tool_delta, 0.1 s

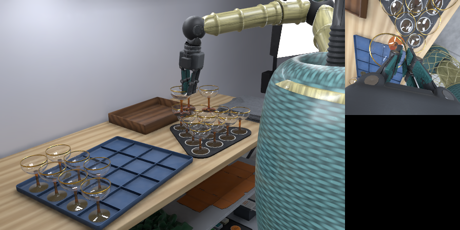R 52 366 1309, -10 99 6, 81 11 -57, 11. Camera 631, -1 34 94, 100 3 0

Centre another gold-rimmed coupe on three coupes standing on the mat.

R554493494500501500489
